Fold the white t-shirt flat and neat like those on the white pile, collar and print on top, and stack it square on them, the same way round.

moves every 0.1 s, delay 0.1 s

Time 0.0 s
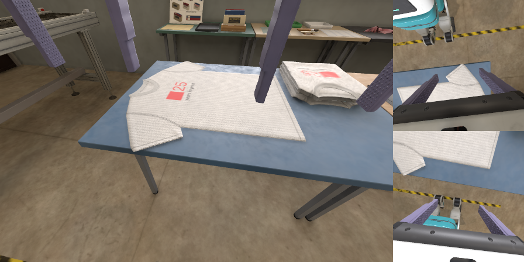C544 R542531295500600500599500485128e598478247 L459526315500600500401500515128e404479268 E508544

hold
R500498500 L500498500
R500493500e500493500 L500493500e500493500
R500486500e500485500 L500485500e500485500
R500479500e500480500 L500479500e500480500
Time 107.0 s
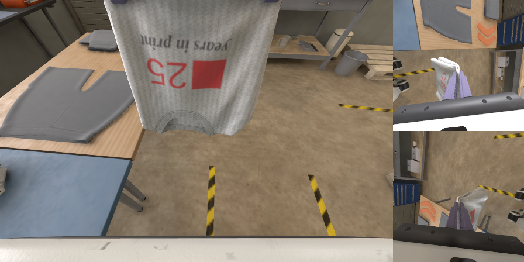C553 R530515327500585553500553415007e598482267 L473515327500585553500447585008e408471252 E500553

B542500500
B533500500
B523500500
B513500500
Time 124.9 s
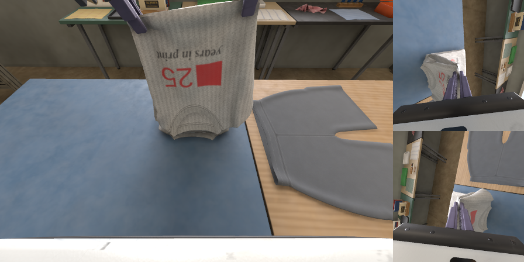C553 R528524344516581557505557418006e586484279 L471533347515581557495443582007e401481266 E500553

R495483485500500495500 L497493487500501495500
R496483486500501495500 L498493488500501495500
R496484487499501495500 L499494488499501495500
R495485488499501494500e484484488 L498494489499501494500
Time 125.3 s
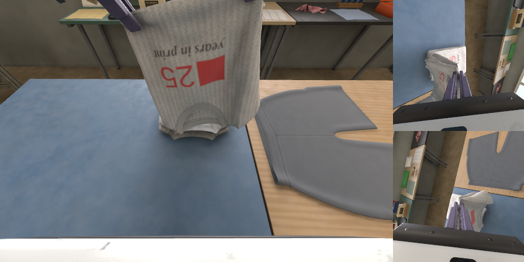C553 R526516338522580556508556418006e581479277 L471530341522580556492444582007e395483262 E500553

R495485489500501494500e483482484 L498495490500501494500
R495484489500501494500e483486486 L499496491500500494500
R495485490500501493500e482490491 L499498492499500494500
R495486492500500493500e481489489 L499498493499501493500
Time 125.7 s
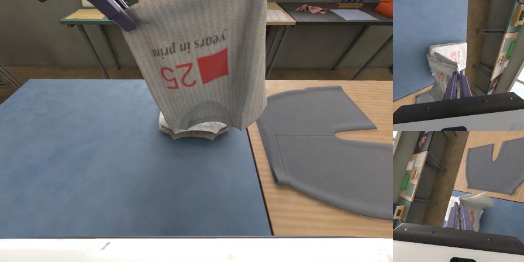C553 R524510333530578555512554417006e574473271 L470528337529578556488445583007e389486258 E500553

R494487492500500493500e480489486 L499499493499501493500
R495487492499501493500e480492488 L499499493499501493500
R495487493499501494500 L500499494499501493500
R495488495500501494500 L500500495500501494500
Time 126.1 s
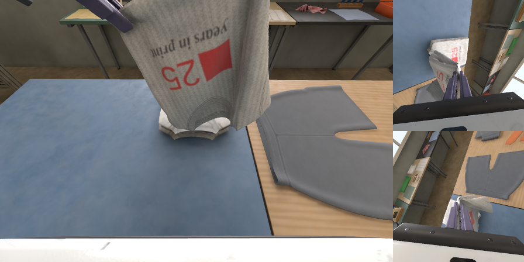C553 R521504330538575554517552416006e565469266 L469527334538575554483448584007e384491256 E500553

R495490495500500494500 L500500496500501495500
R496491495500500495500 L500500496500500495500
R497493496500501496500 L501500497499500496500
R497494497500501496500e488497493 L501500498499500496500
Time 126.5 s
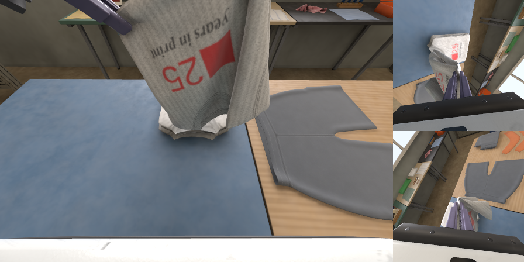C553 R519500327544572553520550416006e558468265 L470527332544572554480450584007e380495254 E500553

R497495498500500497500e489496490 L500500498500500497500
R498496498500500498500e493496492 L499500498500500498500
Re496498496 L500499499
hold
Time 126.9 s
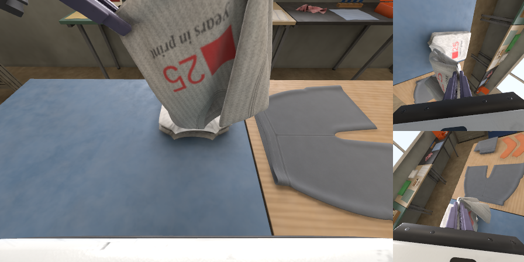C553 R518498327548570553521549416006e554466262 L470527332547570553478451584007e379497253 E500553

hold
hold
hold
hold
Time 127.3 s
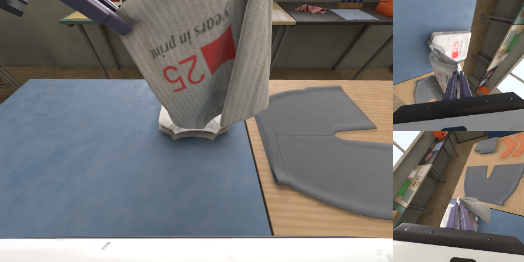C553 R518498327548570553521549415006e554466261 L470527331547570553478451584007e379497253 E500553

hold
hold
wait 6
R500500500
R501501500500499501500 L500499499500500501500
